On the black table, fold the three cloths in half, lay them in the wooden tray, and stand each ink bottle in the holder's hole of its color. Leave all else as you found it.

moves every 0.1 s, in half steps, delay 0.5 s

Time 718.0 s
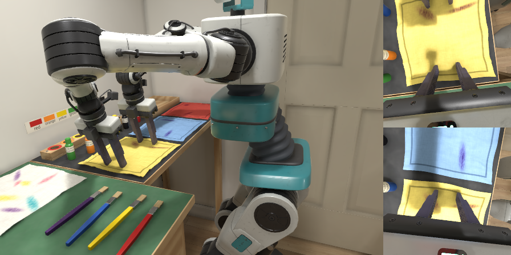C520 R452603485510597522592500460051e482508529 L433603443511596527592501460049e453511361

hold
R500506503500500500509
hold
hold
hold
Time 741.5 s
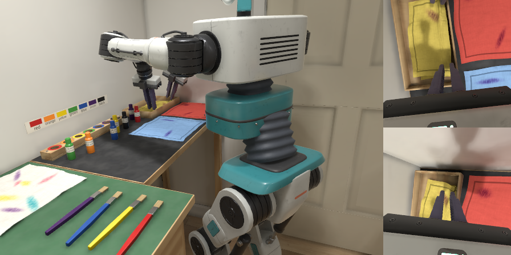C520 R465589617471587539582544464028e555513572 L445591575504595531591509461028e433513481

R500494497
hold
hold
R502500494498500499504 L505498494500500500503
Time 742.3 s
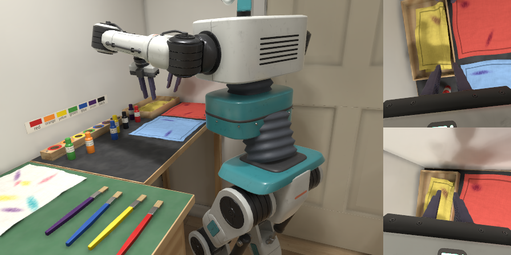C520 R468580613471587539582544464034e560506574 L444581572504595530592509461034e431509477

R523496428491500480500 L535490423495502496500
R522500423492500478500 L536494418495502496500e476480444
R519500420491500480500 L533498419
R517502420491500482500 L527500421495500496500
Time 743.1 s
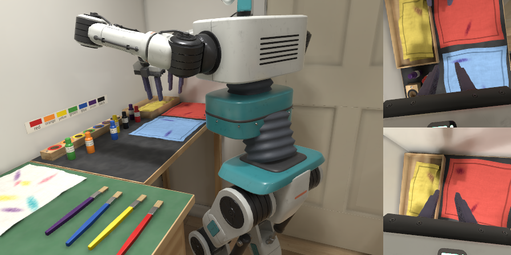C520 R475579588492595530590519461044e555501570 L456578546507596528591505460044e423502461

R505536419493500489500 L505536419496500499500
R502542419495500491500 L499544419496500499500
R501546420495500493500 L497550419496500499500
R499542432497500495500 L494546432
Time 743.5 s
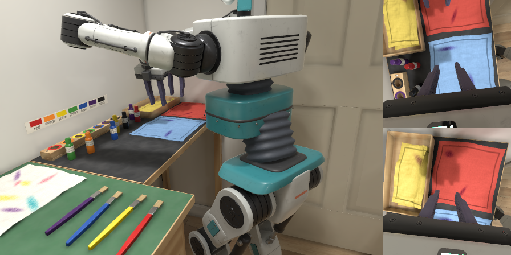C520 R477582573500597526591510461044e550499566 L459581531508596526592503460044e419503448

R499534448495500496500 L494538448496500499500
R498524465 L495528465
R499516479 L495518481
R500508490 L498508490
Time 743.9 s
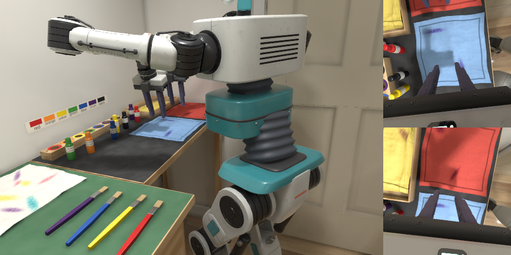C520 R478590555507597522592502460044e542503562 L460590513509597524592501460044e416507434

hold
hold
hold
R499506502 L502506501
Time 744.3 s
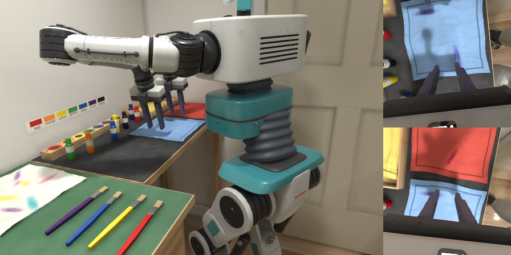C520 R478596546509598520592500460044e538506559 L458597504510597522592500460044e416511427

R500512503 L502512501
R502520504 L502518504
R502524507 L503522505
R502522504 L502522504500502500500
R500516503501500498500 L502516504
R499508502
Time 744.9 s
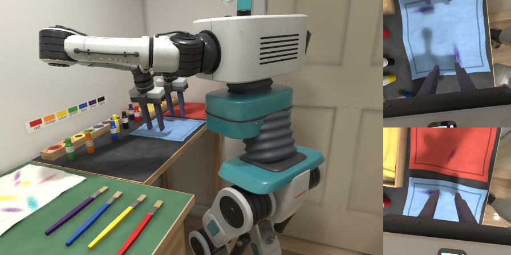C520 R478598546509598520592500460044e538507559 L459598504509597522592500460044e416512427

hold
hold
hold
R500504500 L500502500
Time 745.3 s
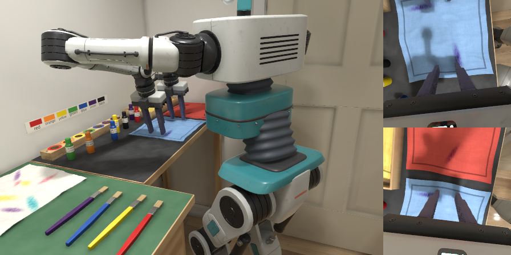C520 R478602547509598520592500460044e537509559 L459602505510597522591500459044e415513429

R502508501500500503500 L500506500
R502508501 L502506501
R502508501 L502506501
L500506503
hold
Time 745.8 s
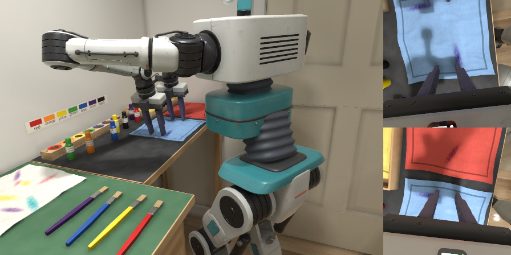C520 R478603548509597521592500460044e537510559 L459603505510597522591500459044e415514429

hold
hold
hold
R502508501500500500494 L500506503500500500495
hold
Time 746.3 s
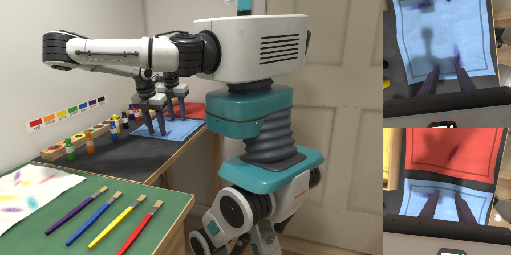C520 R478603548508597521592501460044e537510560 L459603505509597522591500459044e415514430

hold
R500508503
L500506500
hold
R500510503500500500496 L500506500501500498495
hold
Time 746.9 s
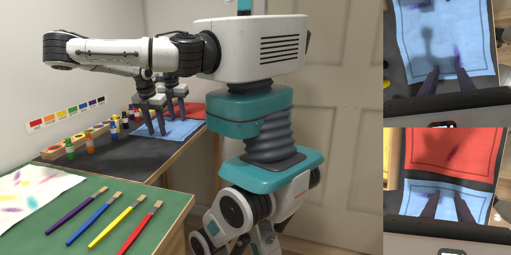C520 R479603547508598521592500460039e538510560 L459603505509597522591500459040e415514430

hold
L499508502
R500508503501500498494 L499508502500500500495
R500510503
R500510503
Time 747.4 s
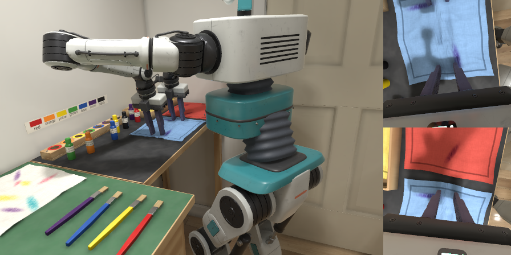C520 R479603547509598520592500460036e538510560 L459603505510597523591500459035e415514430

L500506500
R500510503500502500495 L500506500498500499495
L500508500
R502510501500500500500
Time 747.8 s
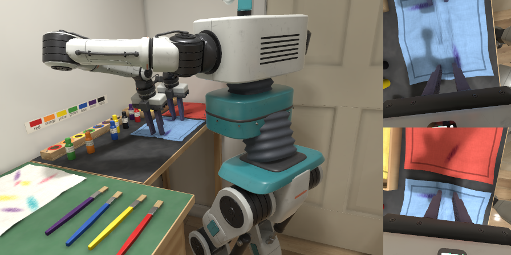C520 R478603548509597521592500460030e537510560 L459603506510597523591500459031e415514430

L500508500500500500500
R502508501500500500495 L500508500500500500495
hold
R502510501
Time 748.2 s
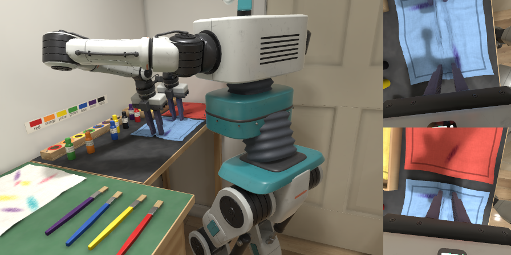C520 R478603548509597521592500460026e537510560 L459603506510597522591500460026e415514430

L501506498
R502510501501500498495 L501508498498500499495
hold
R504512501
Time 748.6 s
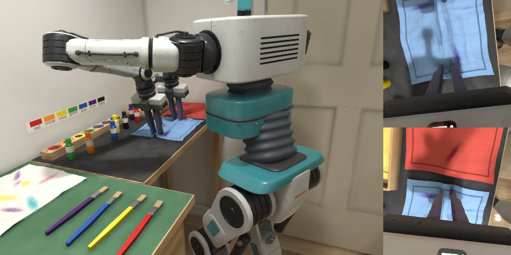C520 R478603548508597521592501460022e538510560 L459603506509597523591501459021e415514430

R504510501498500499500
R504510501498500499495 L501508498500500500495
hold
hold
hold
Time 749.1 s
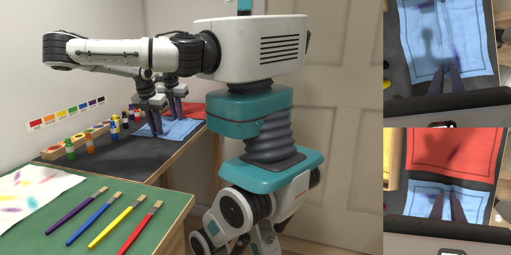C520 R478603548508597521592501460017e537510560 L459603506510597523591500459017e415514430

R504510498500500497496 L501508498498500499497
L501508498498500499497
R504510498
R499502502500500500500 L499500502500500500500
hold
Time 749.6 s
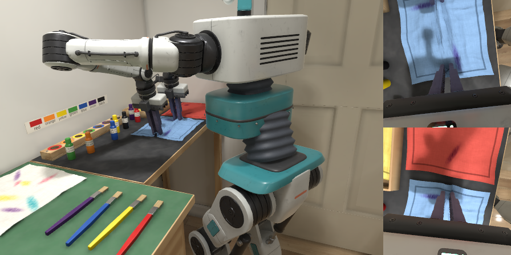C520 R478603548508597521592502460013e538510560 L459603506509597523591501459012e415514430

R500502500 L500502500
hold
hold
R500502500500500500495 L500502500500500500495
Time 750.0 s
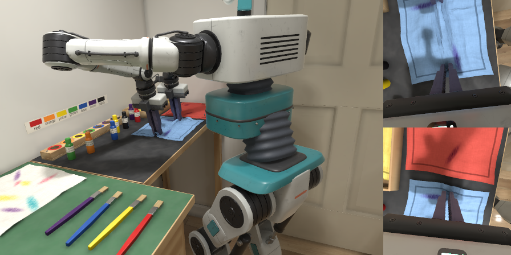C520 R478603548508597522592501460008e537510560 L459603506509597523591501459009e415514430

hold
R502506501 L500504500
hold
R504510501 L500506500
hold
R504508501
hold
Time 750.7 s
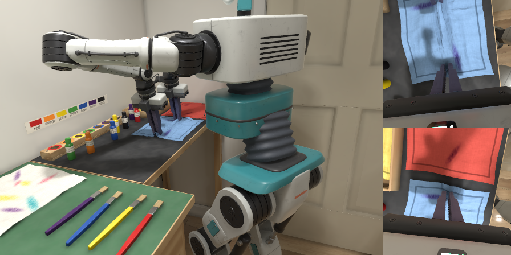C520 R477603548507597522592502460002e537510560 L459603506509597523591501459002e415514430

R504506498
hold
hold
hold
hold
hold
L500504500
hold
L500506500
hold
hold
hold
hold
hold
hold
hold
L500504500
hold
L500506500
hold
hold
hold
hold
hold
hold
hold
L500504500
hold
L500506500
hold
hold
hold
hold
hold
hold
hold
L500504500
hold
L500506500
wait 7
R503502500 L500502500
R503496500 L500496500
R504486501 L500486500
R502476501 L500476500
R500466500 L500466500
R500458500498500499500 L500458500
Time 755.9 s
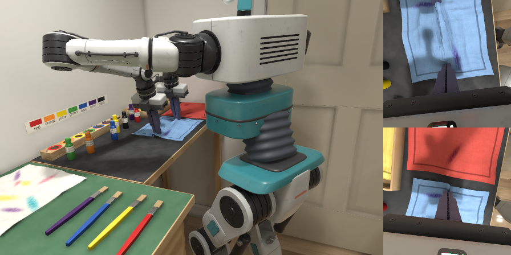C520 R477603548507597522592502460002e537510560 L459603506509597523591501459002e415514430

R499454502 L500454500498500499500
R499456502 L500454500
R500456500501500498500 L500456500
R500456500 L501456498
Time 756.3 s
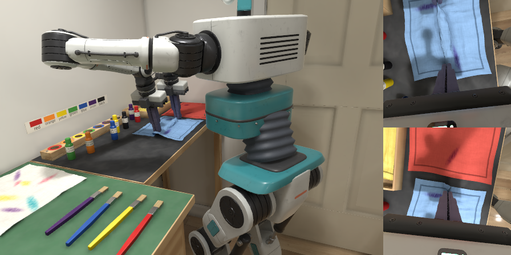C520 R478598548508597522592501460002e538507560 L459598506509597523591501459002e415513429

R500456500498500499500 L500456500
R499456502498500499500 L500456500e505478497
R502456501 L498456499
R500454500 L500456500
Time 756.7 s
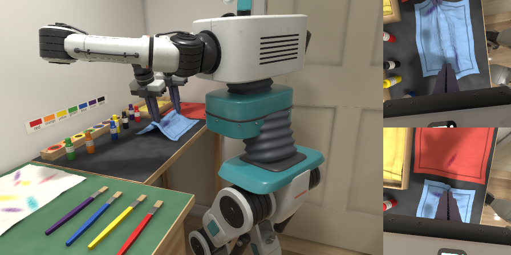C520 R478588548508597521592501460002e540502560 L459588506510597522591500459002e416509427

R500456500 L500456500
R499458502 L500458500
R500464500498500499500 L500464500
R502472501 L499472502497498500500
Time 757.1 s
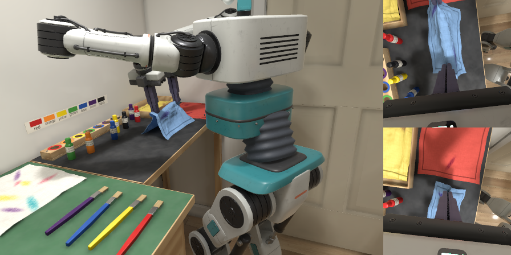C520 R478578548509597520592500460002e541498559 L459578506510597523591500459002e417505425

R500480503 L499482502
R499490502 L500488500
R500496500501500498500
hold
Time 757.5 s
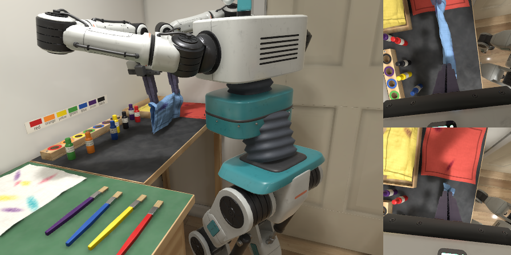C520 R478569548510598520592499460002e542494558 L459569506510597523591500459002e417503424

hold
hold
hold
hold
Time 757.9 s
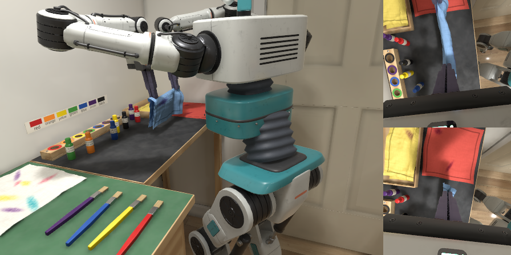C520 R478566548510597520592499460002e542493558 L459566506510597522592500460002e418501425

hold
R500500500
hold
hold
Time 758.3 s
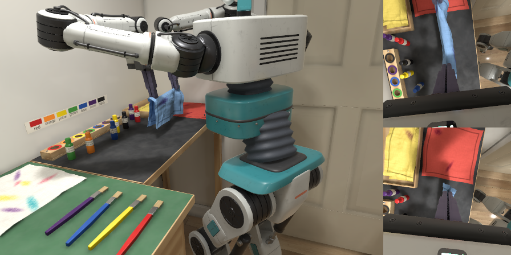C520 R478566548510597520592499460002e542493558 L459566506510597522592500460002e418501425

hold
hold
hold
hold
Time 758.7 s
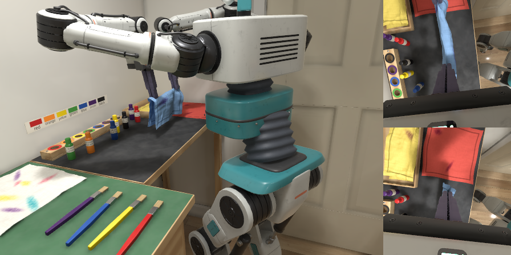C520 R478566548510597520592499460002e542493558 L459566506510597522592500460002e418501425

hold
hold
hold
hold
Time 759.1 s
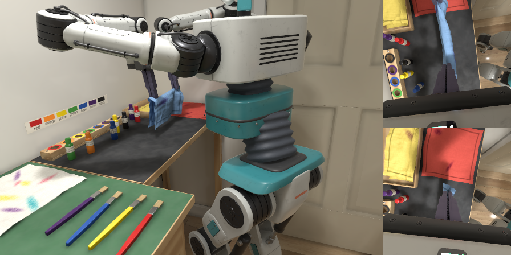C520 R478566548510597520592499460002e542493558 L459566506510597522592500460002e418501425

hold
hold
R501498506 L499498504
R500496513 L498496512
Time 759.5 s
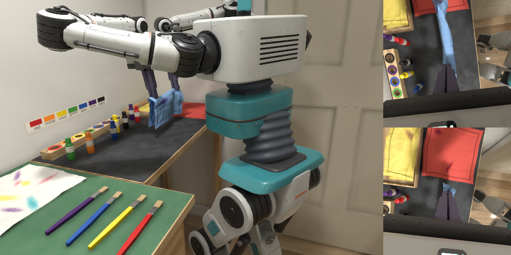C520 R478566548510597520592499460002e542493558 L459566506510597522592500460002e418501425

R499494523500500503500 L499494523
R499492533 L499492533503500500500
R497488547502500501500 L499486546e505480535
R495484556503502503500 L497484554502500501500
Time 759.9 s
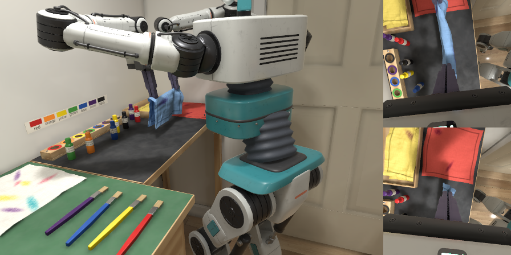C520 R478566549510597520592499460002e542493558 L459566506510597522592500460002e418501425

R496484561 L494484560500500503500
R495484563502500504500 L494486560502500504500
R492486560502498504500 L493486559503500505500
R492486560503500505500 L490486559503500505500
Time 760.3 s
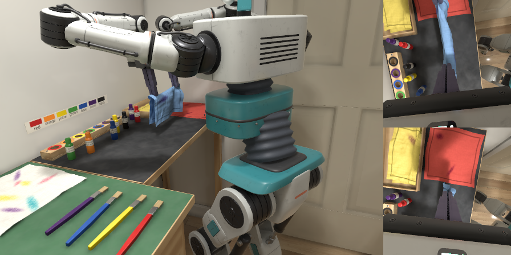C520 R477564557509597520592500460002e544492559 L459563515510597523592500460002e418499431

R492488560503500505500 L489488561503500505500
R490490562503500505500 L489490561502500507500e516486547
R487492562505500507500 L489492561502500507500e519486547
R487494562505500507500 L489492561505500507500e519490547
